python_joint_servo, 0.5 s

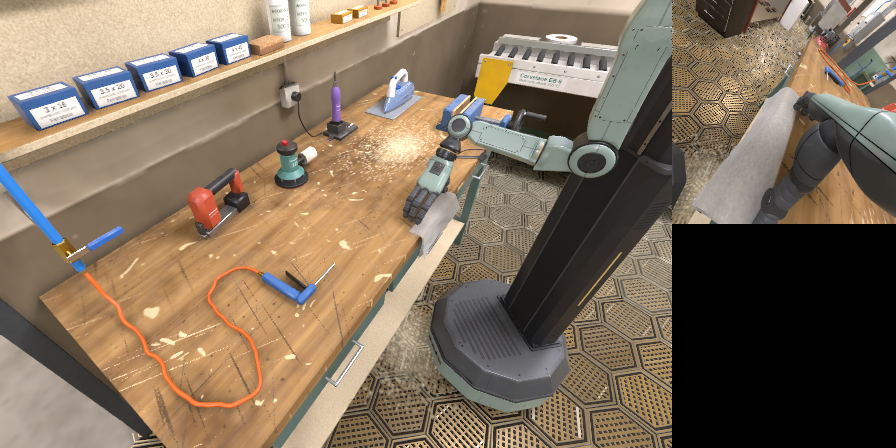R joints 41 -11 106 36 -87 -84, 397 -117 895, 4 -6 -100, 74 67 -1, 115, tips 22 -44 125, 28 155 126, 5 156 126, -16 156 122. Torso joints 825. Camera 812 664 1593, -10 -73 -67, -99 16 -3
arm.servo_j([0.719, -0.183, 1.845, 0.628, -1.520, -1.467])
arm.gripper.move(0.115)
arm.move_thumb(0.022, -0.044, 0.125)
arm.move_index(0.028, 0.155, 0.126)
arm.move_middle(0.005, 0.156, 0.126)
arm.move_ring(-0.016, 0.156, 0.122)
torso.move(0.825)

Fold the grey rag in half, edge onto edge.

arm.servo_j([0.732, -0.015, 1.670, 0.635, -1.522, -1.483])
arm.move_thumb(0.019, -0.042, 0.126)
arm.move_index(0.027, 0.153, 0.126)
arm.move_middle(0.006, 0.156, 0.127)
arm.move_ring(-0.017, 0.156, 0.122)
